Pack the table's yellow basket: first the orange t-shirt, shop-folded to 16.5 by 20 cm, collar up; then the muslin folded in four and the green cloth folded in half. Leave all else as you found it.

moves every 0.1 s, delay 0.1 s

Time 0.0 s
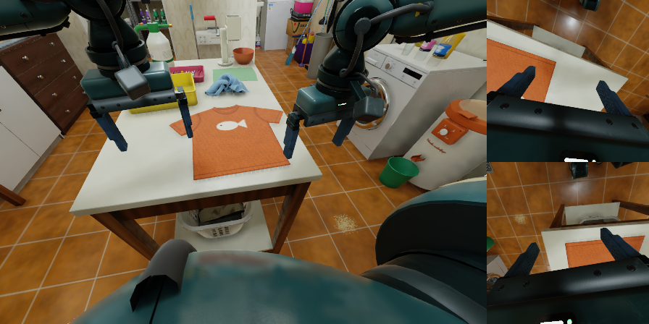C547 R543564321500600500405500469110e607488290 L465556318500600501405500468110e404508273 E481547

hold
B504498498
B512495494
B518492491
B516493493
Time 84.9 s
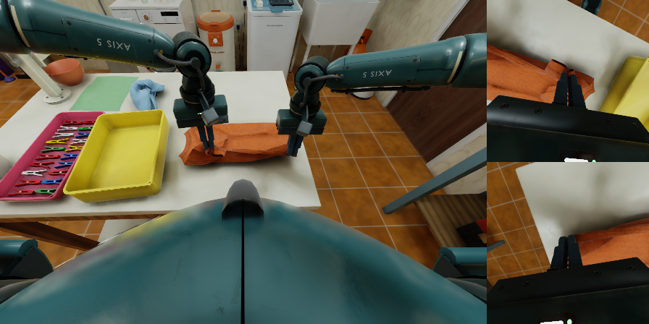C555 R541602332501598483400500498004e602524304 L484591329500599488401499485004e418512305 E500555

R500503513494500500500 L499504531497514498500e513511508
R500505512494500500500 L499507531497514498500e516512509
R501507511494500499500 L499510530497513498500e517515509
R500508510494500499500 L499512528497513497500e517518509
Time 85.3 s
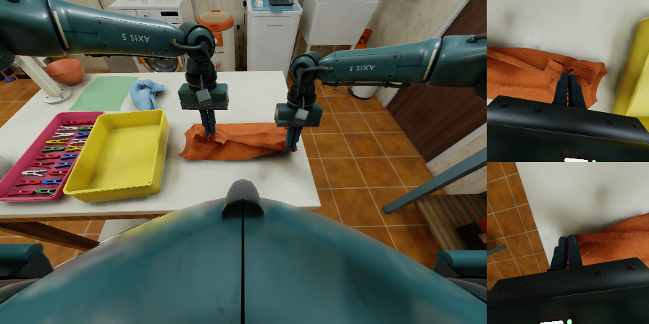C555 R541603338501596474400500498004e597527307 L483593343500598482400501505004e423517309 E500555

R500508509494500500500 L499514525498512497500e517516508
R500507508494500500500 L498515522498511498500e516516506
R500508507495500500500 L498517518498509498500
R500509506495500500500 L499519516498508498500
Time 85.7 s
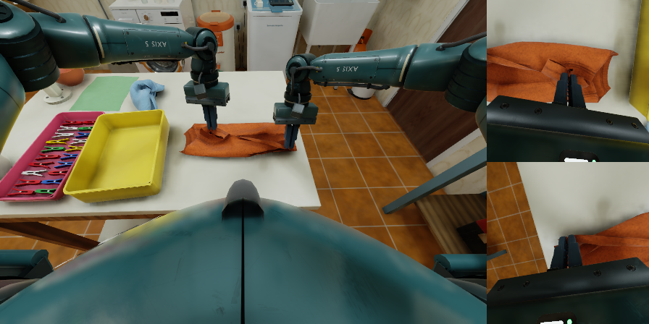C555 R541606342501594465400500498004e591530310 L482599353500598478402505521004e430524312 E500555

R500507505496500500500 L499519514499507498500
R500507504497500500500 L499518511499506499500
R500506503497500500500 L499515508499505499500
R500505502 L500513505499504499500
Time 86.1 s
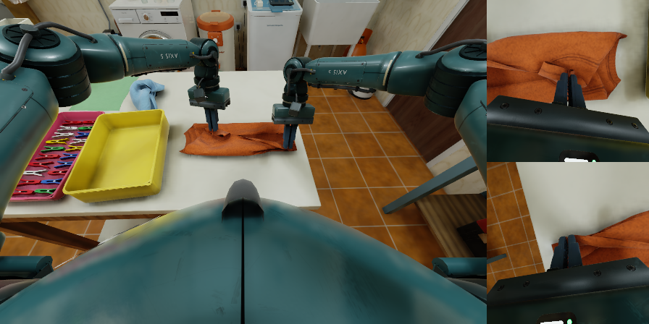C555 R541609344501592460400500498004e587534311 L482607358500597475405508530004e436531314 E500555

R500504502498500500500 L500510503500503499500
L500506502
L499503502
hold
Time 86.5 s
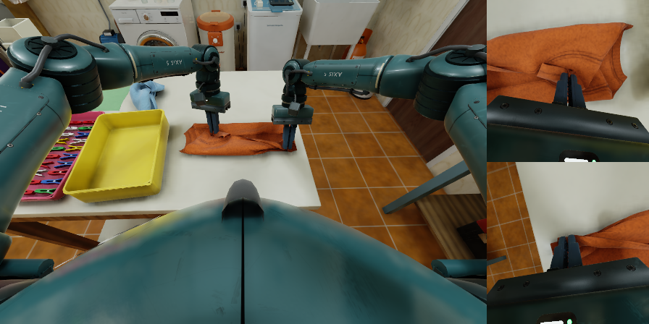C555 R541610345501591458400500498004e585536312 L482610359501597475406509534004e439535314 E500555

R500501500
L500500500500501500500
hold
hold
R500499499 L500497498500499500500
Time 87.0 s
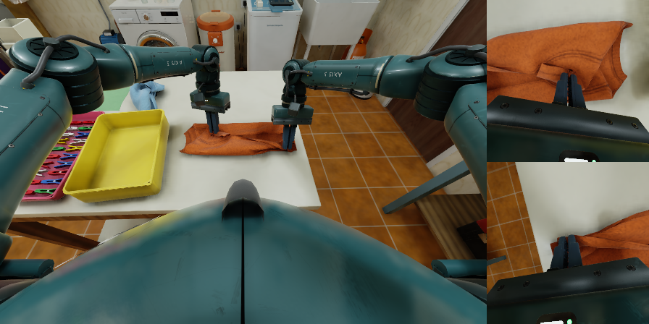C555 R541611345501591458400500498004e585536312 L482610359500597475407509534004e439535314 E500555

R500497498498500500500 L500494497499498501500
R501495496497500500500 L500490494498497501500
R500495495496500500500 L500488491498497501500
R500493493495500499500 L499485489498497501500
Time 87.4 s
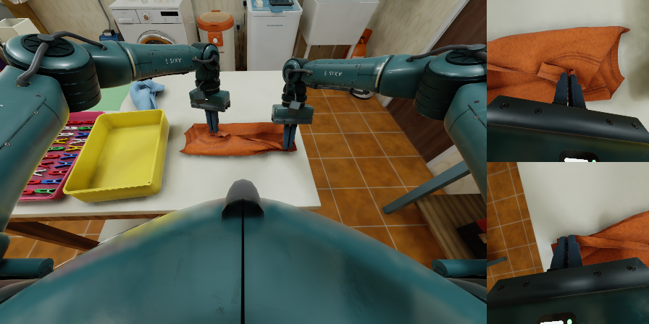C555 R541610344501590456400500498004e585536312 L482608358500596473406509532004e438534314 E500555

R500493492495500499500 L499484487497496501500
R501493491495500500500 L498484486497496501500
R501493491494500500500 L498484485497496501500
R500492491495500500500 L498485483497495501500
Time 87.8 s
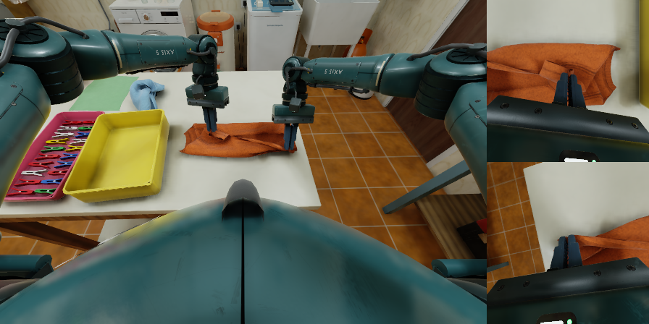C555 R541607341502587451400501498004e585536312 L482603353500596471404509527004e434529313 E500555

R499493490495500500500e500494500 L499485482497494502500
R500493489495500500500e502494499 L498486481497494502500
R501494489495500500500e503497499 L498486480496495502500
R501495489496500500500e506500498 L497487480496495502500
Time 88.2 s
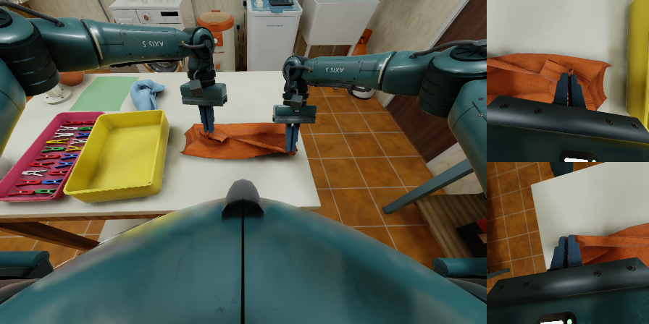C555 R541604336501582443400500498004e585535312 L481596346501594467402507519004e428525312 E500555

R500495490496500500500 L498488481497495502500e490488495
R500495492497500500500 L498490485498496501500
R500497494 L499494490498498501500
R500500497499500500500 L499498495
